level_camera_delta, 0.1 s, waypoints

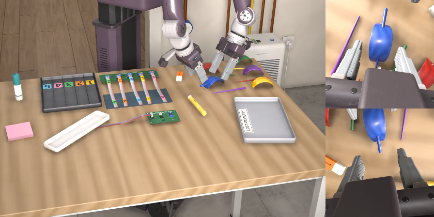R 128 815 1633, 39 88 26, 55 1 -84, 59. L 211 834 1687, -41 87 -27, -55 0 84, 58. Camera 879, 0 50 86, 100 -1 0

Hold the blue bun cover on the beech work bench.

R501501500500501500500 L490515495500498500500
